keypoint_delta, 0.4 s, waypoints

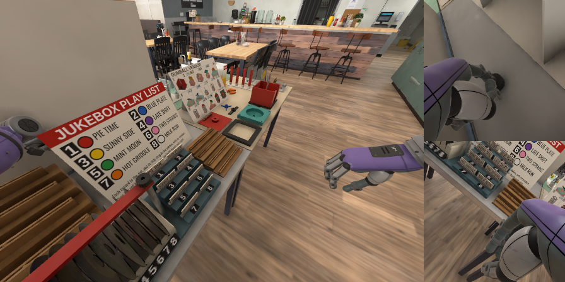R 329 326 191, 0 100 0, -90 -1 44, 14, tips 16 32 125, 21 61 126, 4 61 126, -13 62 122. L -503 460 360, -12 98 -17, -54 -21 -81, 0, tips 32 -78 95, 29 -110 121, 5 -40 64, -10 -37 59. Base. Head 6 42. Camera 496, 0 67 74, 100 0 0

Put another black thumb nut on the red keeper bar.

R500500500504500498496500502t500500500i500500500 L507467502498502506499501505t501500500i500501501m500500500r500500500 B500500500 E500500
